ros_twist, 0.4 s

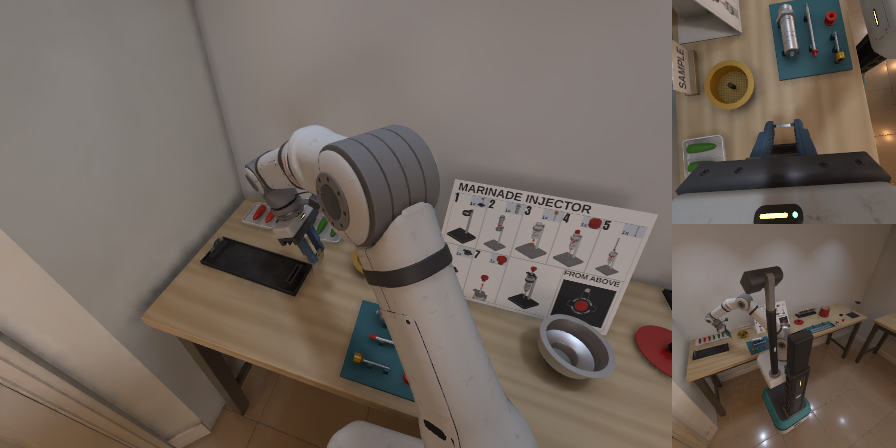R 456 350 151, -4 -43 -90, -99 10 0, 28. Base. Head 16 43. Camera 4 173 693, 70 20 -68, 27 -96 0

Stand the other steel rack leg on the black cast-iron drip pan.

twist: {linear: {x: 0.030, y: 0.171, z: -0.112}, angular: {x: 0.00, y: 0.00, z: 0.00}}
gripper: {position: 0.000}
cmd_vel: {linear: {x: 0.000, y: 0.000}, angular: {z: 0.000}}
head: {pan: 0.00, tilt: 0.00}
